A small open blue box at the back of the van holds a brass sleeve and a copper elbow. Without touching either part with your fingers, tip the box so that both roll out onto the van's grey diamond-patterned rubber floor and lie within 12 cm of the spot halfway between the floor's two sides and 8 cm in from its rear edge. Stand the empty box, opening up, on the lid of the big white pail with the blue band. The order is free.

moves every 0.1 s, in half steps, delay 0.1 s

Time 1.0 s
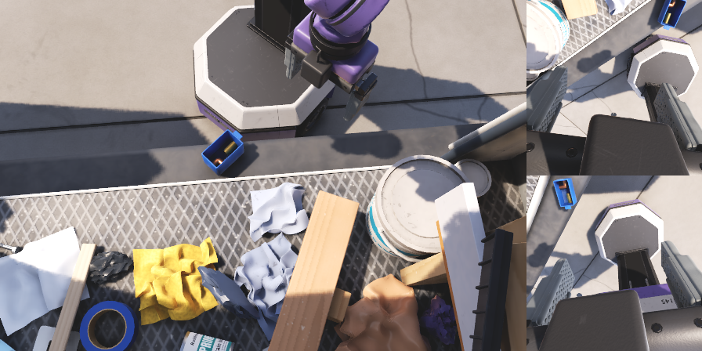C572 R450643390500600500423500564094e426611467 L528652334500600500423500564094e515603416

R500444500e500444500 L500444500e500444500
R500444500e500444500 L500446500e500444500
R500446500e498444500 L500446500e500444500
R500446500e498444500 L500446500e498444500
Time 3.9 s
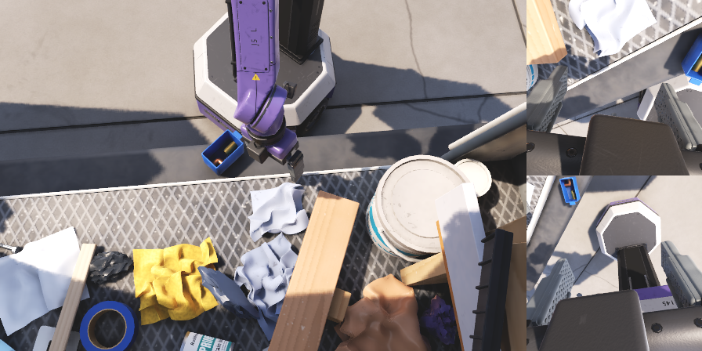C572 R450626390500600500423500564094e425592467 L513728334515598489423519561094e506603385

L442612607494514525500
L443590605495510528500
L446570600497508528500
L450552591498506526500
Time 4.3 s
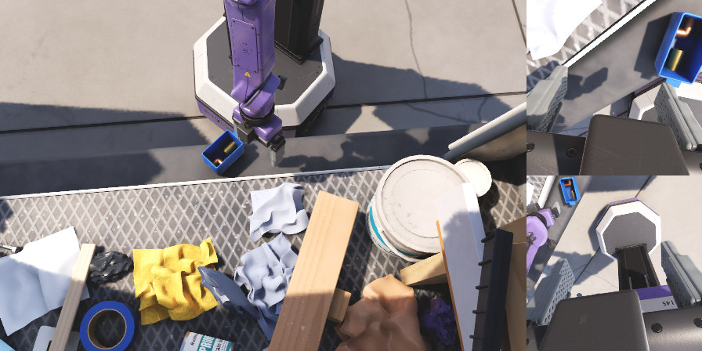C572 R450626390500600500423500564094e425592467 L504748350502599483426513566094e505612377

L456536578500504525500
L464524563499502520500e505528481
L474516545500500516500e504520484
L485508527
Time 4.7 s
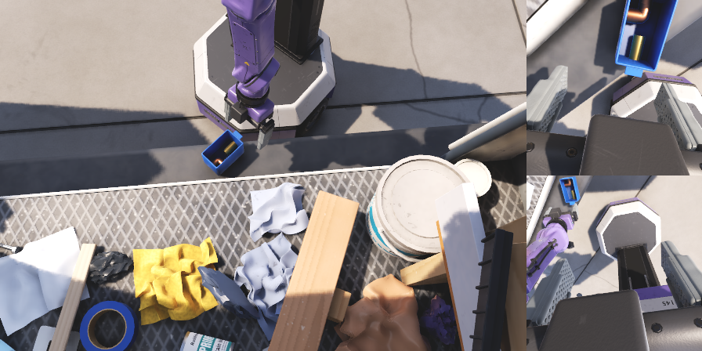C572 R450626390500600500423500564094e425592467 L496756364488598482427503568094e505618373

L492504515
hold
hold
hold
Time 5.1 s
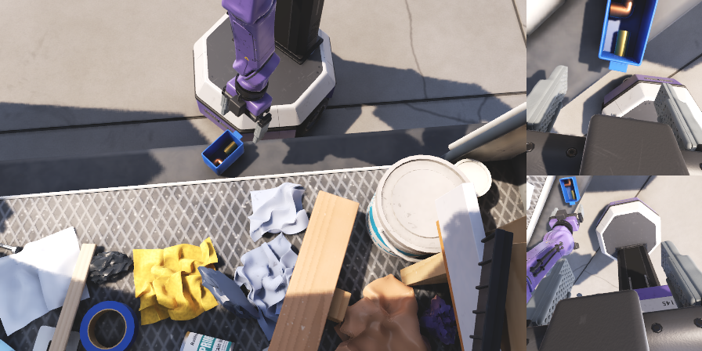C572 R450626390500600500423500564094e425592467 L494757367484597482427500568094e505620372

L497506497497500505500
L493514494489500512500
L486526488478500521500
L482536483467500531500
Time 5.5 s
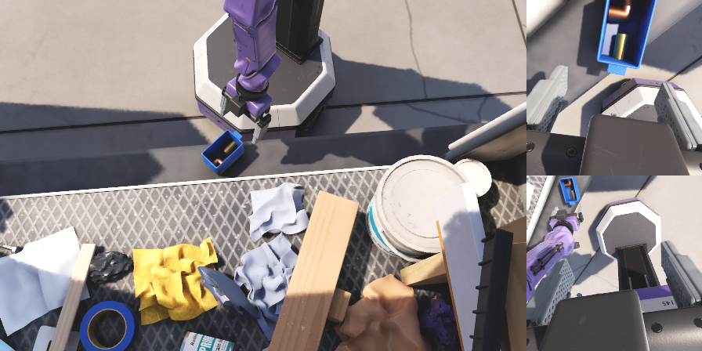C572 R450626390500600500423500564094e425592467 L493758367480596479427500568094e505621371

L478540480459502539500
L476540480454502544500
L476538482453502546500
L478538482454500544500
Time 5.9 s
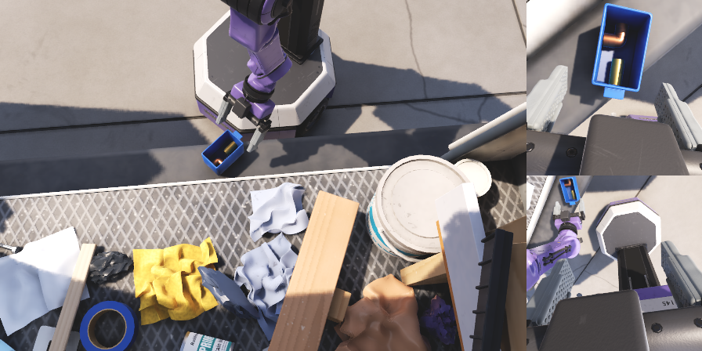C572 R450626390500600500423500564094e425592467 L490765363462583459427500569094e504635367

L480540483459500539500
L483542485467500533500
L484542488478502523500
L488540491
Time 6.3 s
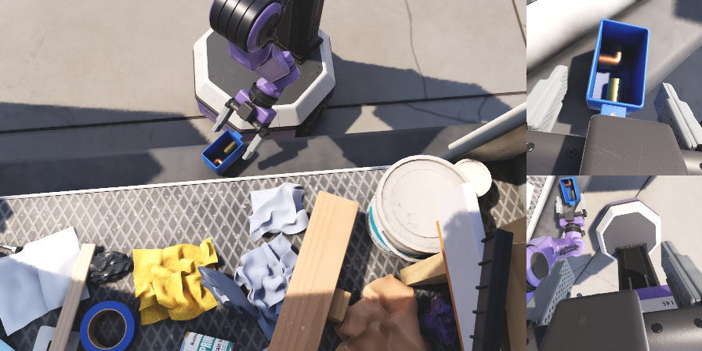C572 R450626390500600500423500564094e425592467 L487771360446562443427500569094e499656369

L492532492494500507500
L495522495497500503462
L497512497
hold
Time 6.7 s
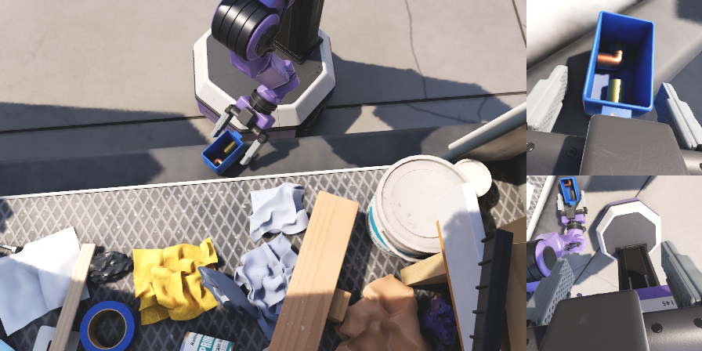C572 R450626390500600500423500564094e425592467 L485776359443558441428499569094e499665371

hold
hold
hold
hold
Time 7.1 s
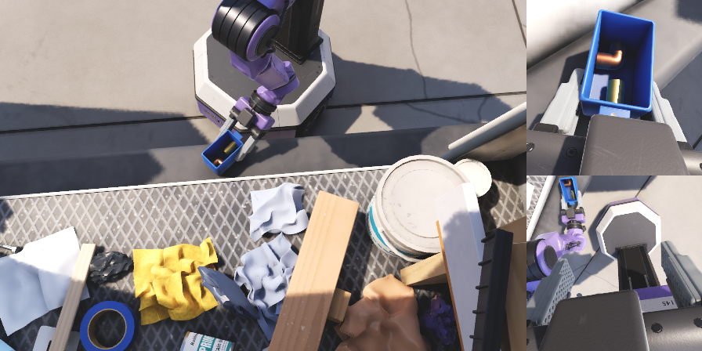C572 R450626390500600500423500564094e425592467 L485777359443557441428499569060e499665371

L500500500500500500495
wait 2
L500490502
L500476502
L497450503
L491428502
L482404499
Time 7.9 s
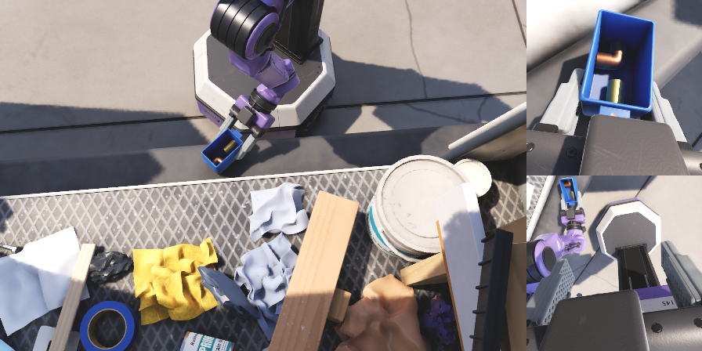C572 R450626390500600500423500564094e425592467 L485774359443558441428499569060e498662370

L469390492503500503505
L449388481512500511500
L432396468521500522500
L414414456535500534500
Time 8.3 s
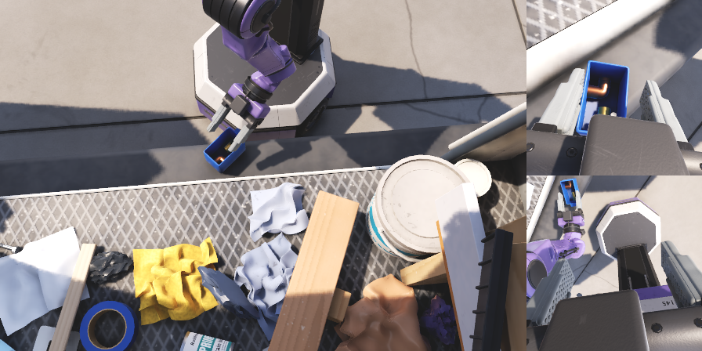C572 R450626390500600500423500564094e425592467 L481757358443558442428497569061e498645370

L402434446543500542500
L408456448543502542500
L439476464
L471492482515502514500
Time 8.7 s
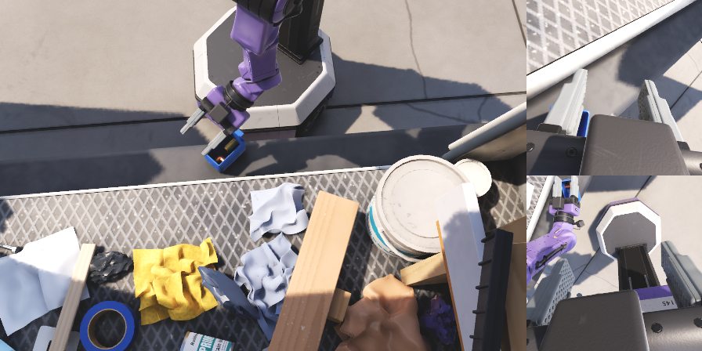C572 R450626390500600500423500564094e425592467 L466745351431556454431469565056e509632365

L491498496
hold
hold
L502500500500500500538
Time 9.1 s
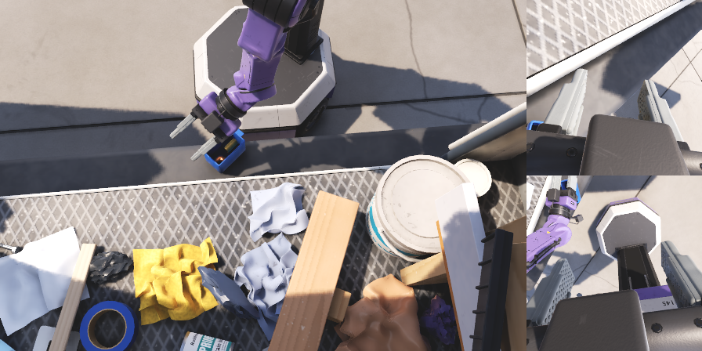C572 R450626390500600500423500564094e425592467 L462744348427554458434460563056e512631363

L507502504501500494500
L516504510503502488500
L530510520506504475500
L546516530511508464500
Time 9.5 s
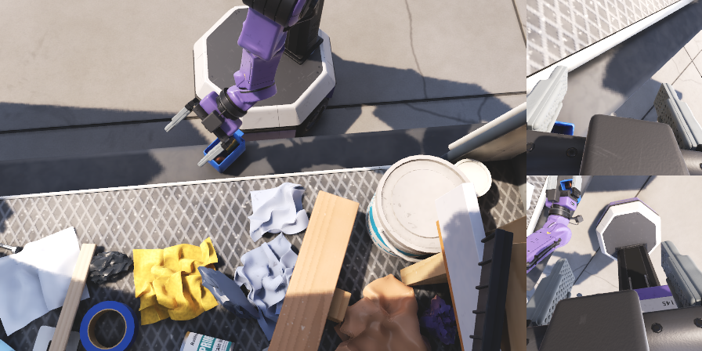C572 R450626390500600500423500564094e425592467 L463744349428556458433461563094e512631363

L566526541515510450500
L582534550518512438500
L592540554519512433500
L595542555520512431500
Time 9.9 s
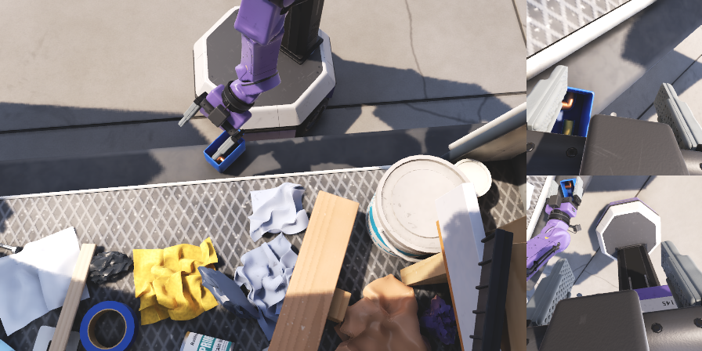C572 R450626390500600500423500564094e425592467 L472748355442574466428473565094e510624367

L588540551519512435500
L579538545517510442500
L560530534513508458500
L542520523507504471500
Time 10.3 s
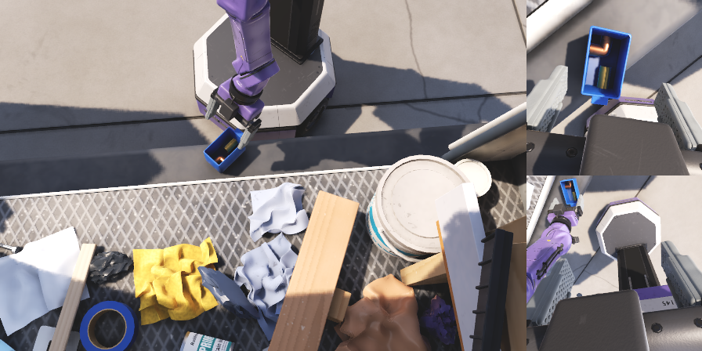C572 R450626390500600500423500564094e425592467 L487755363471593478427493568094e501619375

L521512514504502483500
L511506507
hold
hold
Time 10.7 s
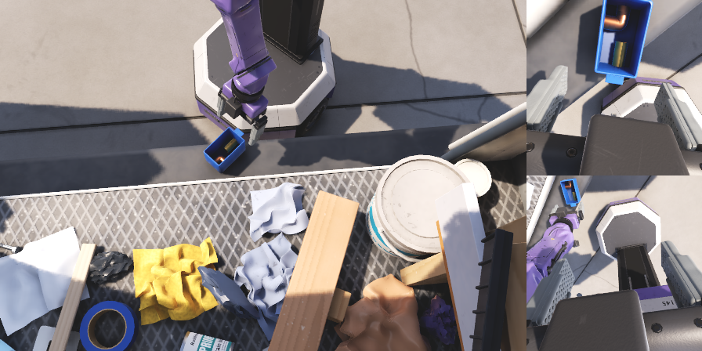C572 R450626390500600500423500564094e425592467 L492757366483597482428500569094e497620378

hold
L498506500495500505500
L494514499489500512500
L493526496478500523500
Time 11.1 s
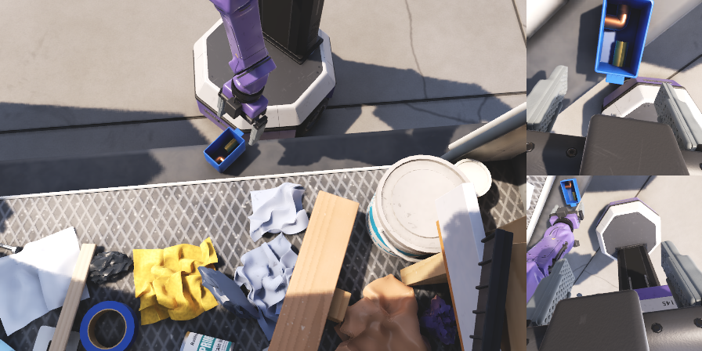C572 R450626390500600500423500564094e425592467 L492758366482597481428500569094e497621378

L489532493467500533500
L486538490459498541500
L484536488454498544500e470620495
L485536486454498544500e478632497
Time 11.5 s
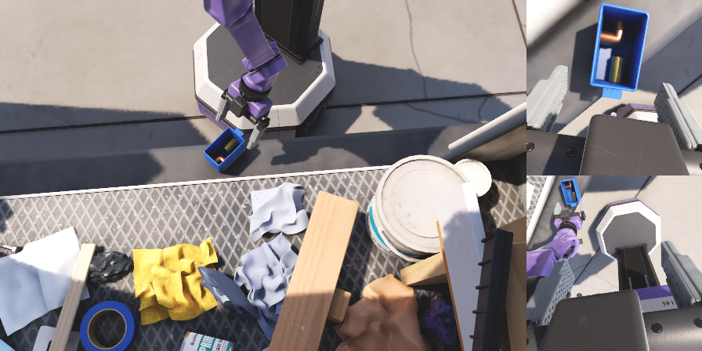C572 R450626390500600500423500564094e425592467 L490763365466587465427500569094e491631379

L487536486454498542500e493636494
L489538487460498537500e503630497
L489542487465498532500e508620502
L491542487476498523500
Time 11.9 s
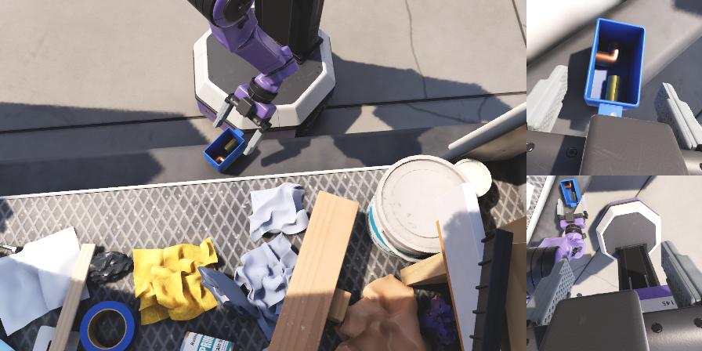C572 R450626390500600500423500564094e425592467 L487769363449567446427500568094e489652378

L492540490
L493532494494500507500
L495522495497500503462
hold
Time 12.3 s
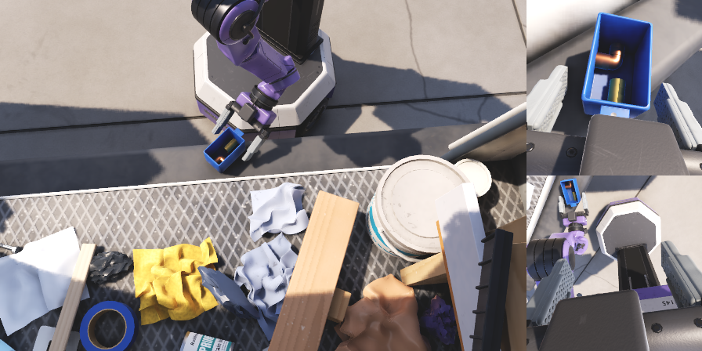C572 R450626390500600500423500564094e425592467 L486776361445558440427500568089e491665379

hold
hold
hold
L500504500500500500495
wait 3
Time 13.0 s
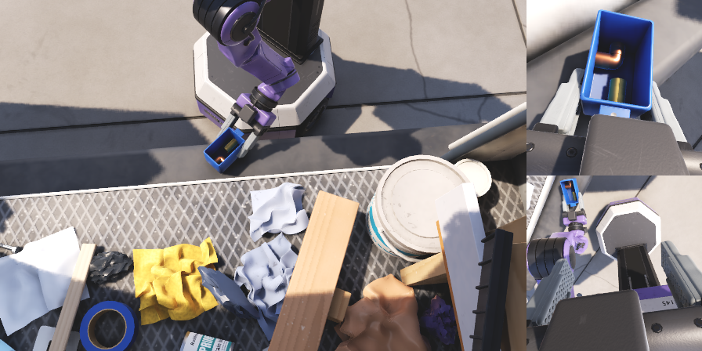C572 R450625390500600500423500564094e425592467 L486776361444557440426500568060e491666379

L500492500
L498480501
L495454503
L491428504
L480400499
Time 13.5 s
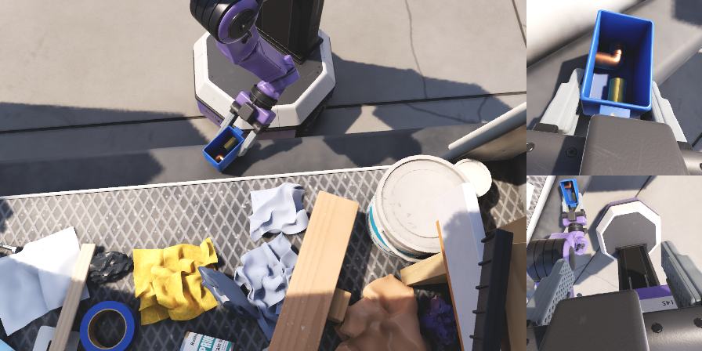C572 R450626390500600500423500564094e425592467 L486772361444558440426499568060e490664379

L468386490503500505500
L448386477513500514500
L431396464523500522500
L413416453535502534500
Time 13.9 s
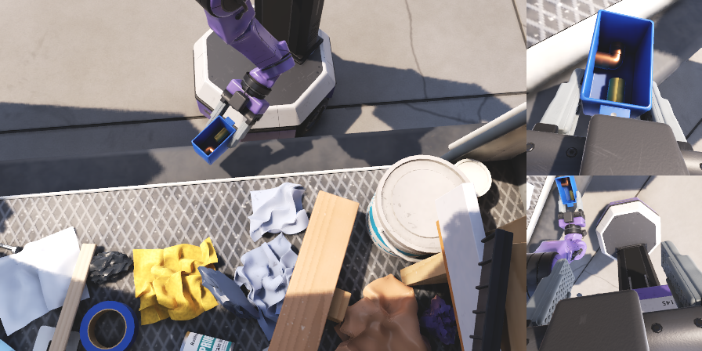C572 R450626390500600500423500564094e425592467 L480755359443558442426494567060e489646378

L401436444543502544500
L392458438547502549500
L389474433549502550500
L390488429551502550500
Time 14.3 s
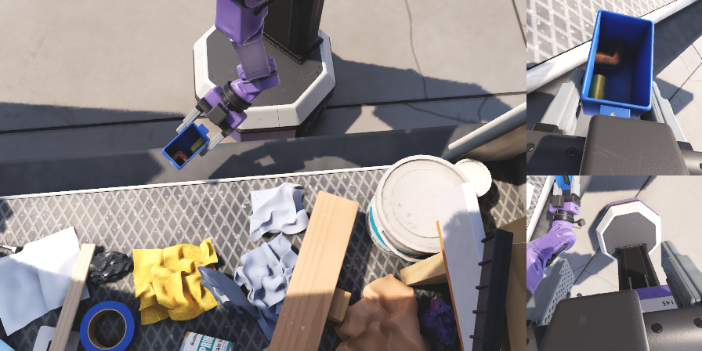C572 R450626390500600500423500564094e425592467 L464745350429555456432462563060e499632371

L391498427549502550500
L391510425548502547500
L393516426545502544500
L404522432538502536500
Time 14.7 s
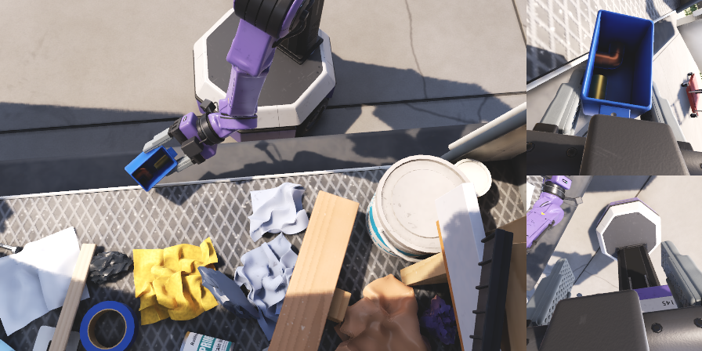C572 R450626390500600500423500564094e425592467 L445745339415543471448430549060e509638363

L418524442531500531500
L438520458522500520500
L457516473513500514500
L477508486
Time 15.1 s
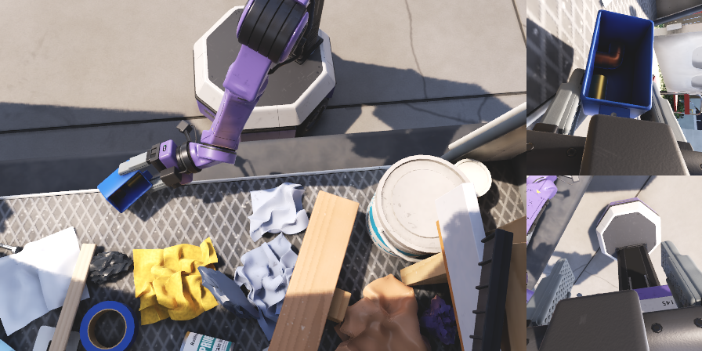C572 R450626390500600500423500564094e425592467 L432748329408533478461415536060e510652362

L489504495
L496502499501498502500
hold
L500500500
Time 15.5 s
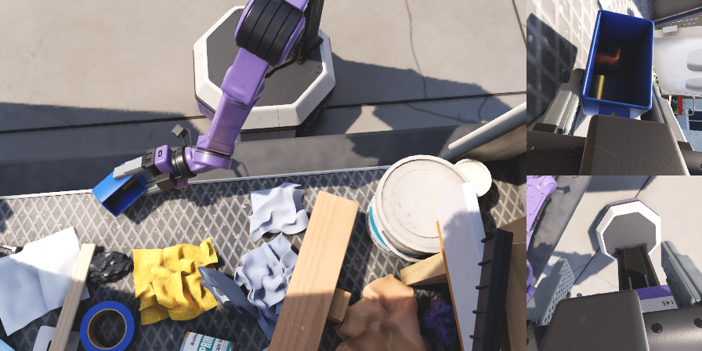C572 R450626390500600500423500564094e425592467 L430749328408532478462414534060e509656362

hold
L502498500503502503500
L504496501508502508500
L504498499518500519500
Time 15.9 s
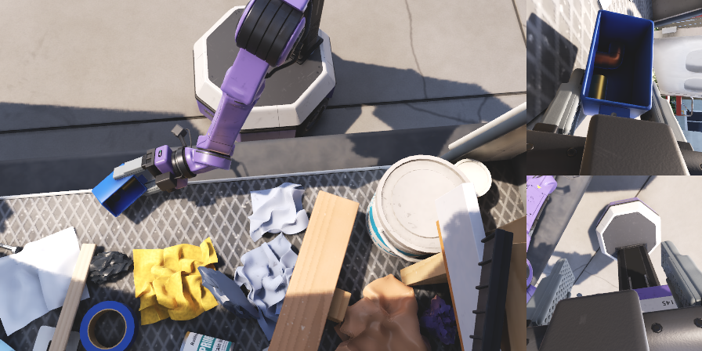C572 R450626390500600500423500564094e425592467 L430749328407531479463413533060e509656362

L505502497530500528500
L506504493538500536500
L508502492546500540500
L508496492544500538500
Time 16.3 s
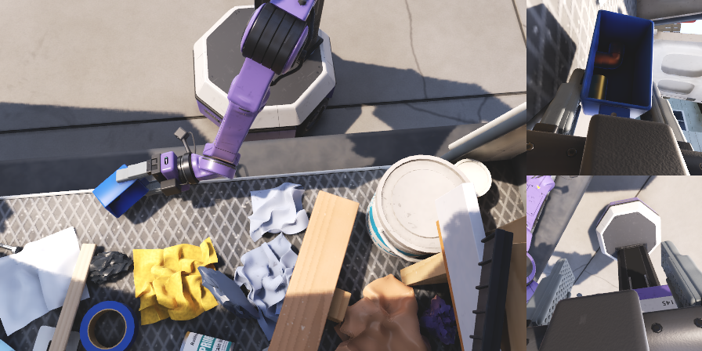C572 R450626390500600500423500564094e425592467 L431750328403520483477404518060e511662362

L508488494537500532500
L507482496529500526500
L505482497520500519500
L503484497513498514500
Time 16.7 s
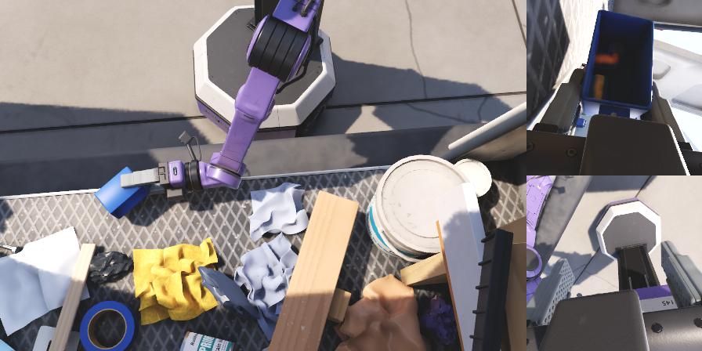C572 R450626390500600500423500564094e425592467 L432748326401505486495400497060e513671364

L500486498508500508500
L502490499505500505500
L502490499505500505500
L502492499
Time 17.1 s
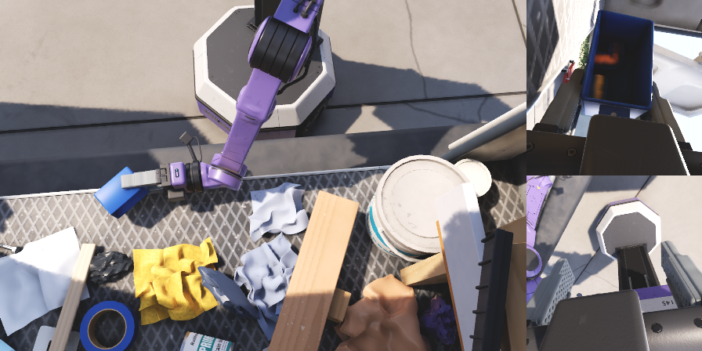C572 R450626390500600500423500564094e425592467 L432746326401501486500400492060e513671364

L500492500503500505500
L500492500503500505500
L500492500505500505500
L502492499505500505500
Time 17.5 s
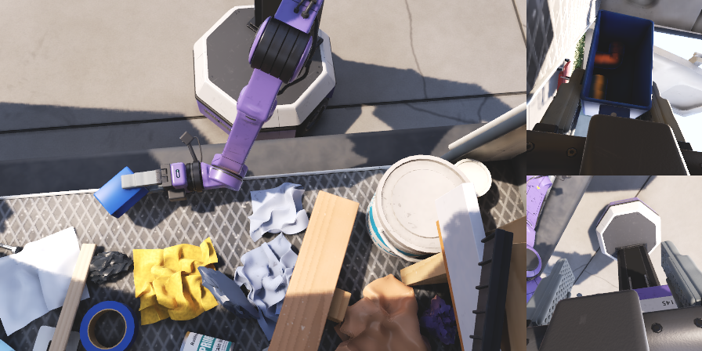C572 R450626390500600500423500564094e425592467 L433745326401499485502400490060e514671364

L502490499505500505500
L502490499511500507500
L504488499516498508500
L506494500528496505500
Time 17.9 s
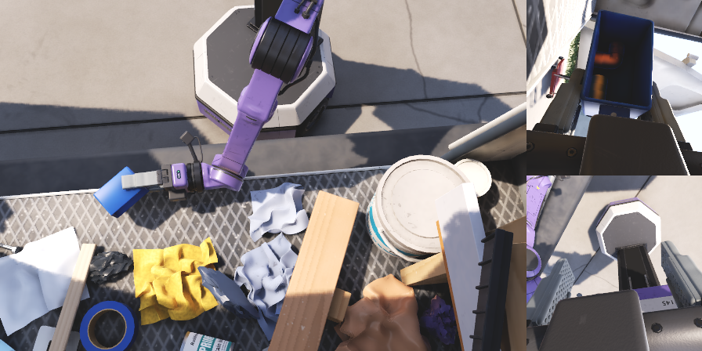C572 R450626390500600500423500564094e425592467 L433744326401497485505401486060e514672363

L507508504540492496500
L507518506551492486500
L506520510557492479500
L504510509558494475500
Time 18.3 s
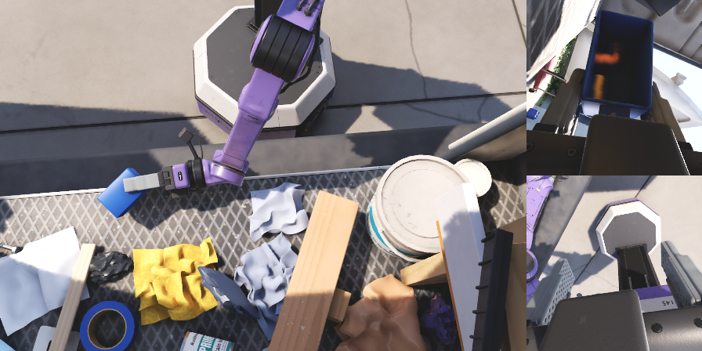C572 R450626390500600500423500564094e425592467 L434745326402503481504407464060e514669362

L503494505560494476500
L506486500558496484500
L510484494555500495500
L515488489547500510500
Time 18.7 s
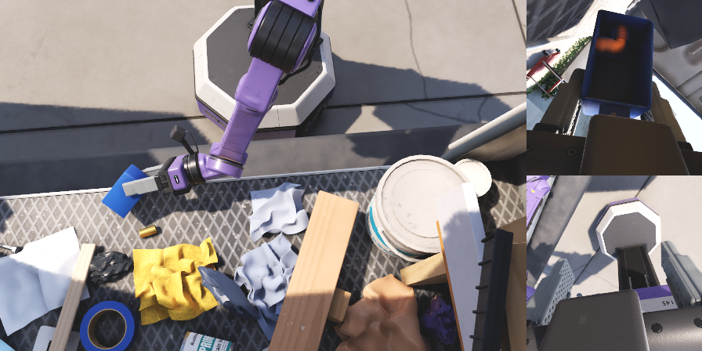C572 R450626390500600500423500564094e425592467 L435745327404521483495424436060e514658360

L518492486536502521500
L522498487528500530500
L522500487524500535500
L524502487520500534500
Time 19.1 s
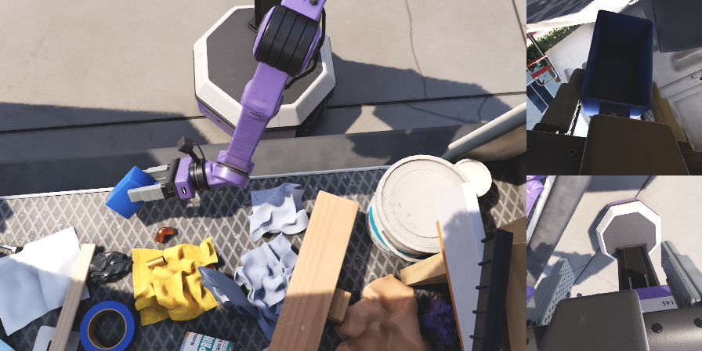C572 R450626390500600500423500564094e425592467 L438744325402513487502438421060e516660360

L521500489519500532500
L517498492513500524500
hold
hold
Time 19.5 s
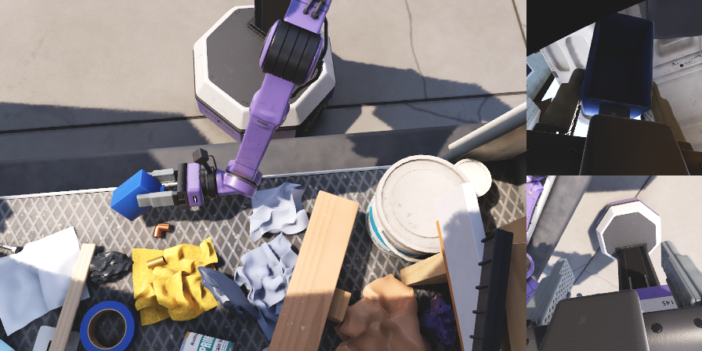C572 R450626390500600500423500564094e425592467 L441744323401498488512448416060e518670361

hold
hold
L500490498502498500500
L500480494504494501500
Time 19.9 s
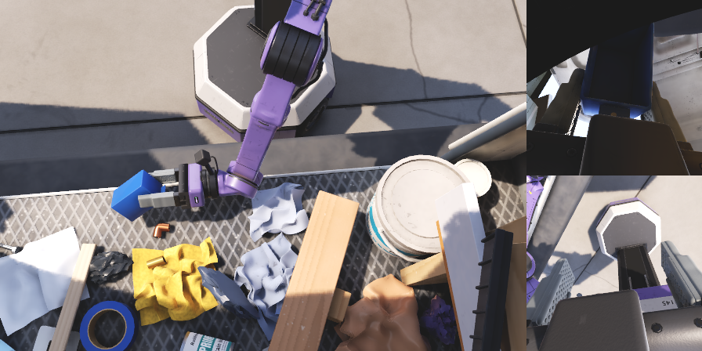C572 R450626390500600500423500564094e425592467 L441744323401497488512448415060e518671361

L501462482510482502500e515458483
L499448471515468506500e522446479
L500444459523452508500
L500450452527440509500
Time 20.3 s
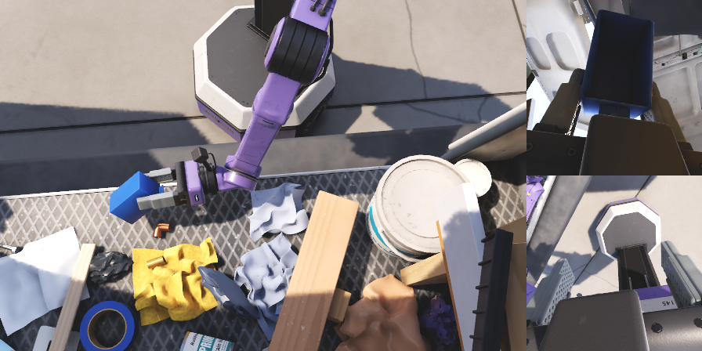C572 R450626390500600500423500564094e425592467 L441738319403496476523453415060e520666359

L501458447531434510500
L502468445531432510500
L504474441532432510500
L504480441532430510500
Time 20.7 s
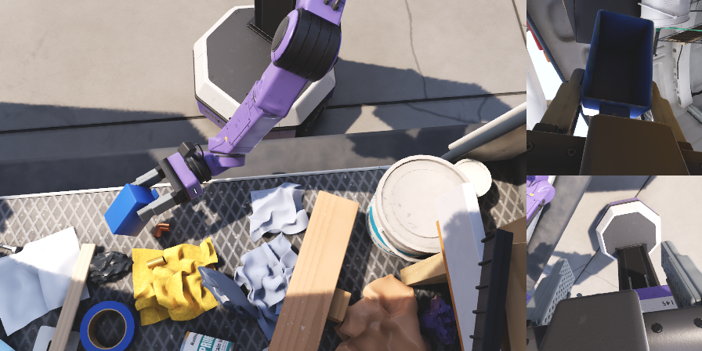C572 R450626390500600500423500564094e425592467 L441731311418498442555469423060e523659357

L507486440532430510500
L508492436532430510500
L510498435532430510500
L511504431532430510500
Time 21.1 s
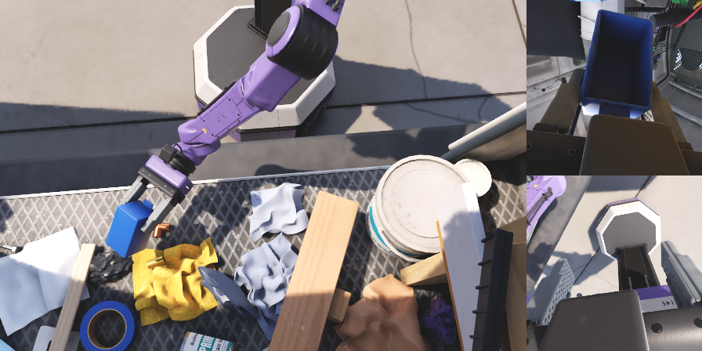C572 R450626390500600500423500564094e425592467 L442729300446506416583486446060e521657357

L514516427532430510500
L516528428531432510500
L518546436525446506500
L517560451517462504500
